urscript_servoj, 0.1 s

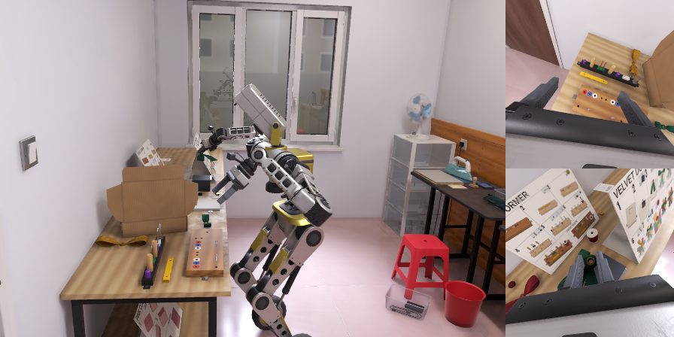R joints 78 135 -81 122 -129 55 66, 215 -676 253, 39 -70 -60, -88 -48 -1, 23. L joints 29 72 5 133 -107 89 33, 420 317 316, 73 -10 -68, -14 -99 -1, 110. Torso joints 319. Base. Camera 845 1661 800, -37 -89 -26, -93 38 3
servoj([1.3607, 2.3548, -1.4135, 2.1237, -2.2553, 0.9586, 1.1541]) # right
rq_move(201) # right
servoj([0.5082, 1.2583, 0.0876, 2.3283, -1.8727, 1.5452, 0.5845]) # left
rq_move(0) # left
set_torso([0.319])
set_base([0.000, 0.000, 0.0000])

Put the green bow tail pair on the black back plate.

servoj([1.3738, 2.3591, -1.5049, 2.1397, -2.2738, 0.8036, 1.0774]) # right
rq_move(255) # right
set_base([0.000, 0.000, 0.0003])
